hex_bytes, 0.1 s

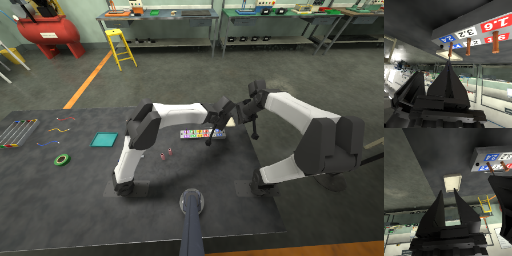R 271 534 452, -10 88 47, -98 0 -22, 26. L 161 562 446, 47 71 53, -74 -1 67, 1. Head 0 52. Camera 638, 0 79 62, 100 0 0

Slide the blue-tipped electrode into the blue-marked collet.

800800800800800800A7380F7FE80B805805808CE2800800
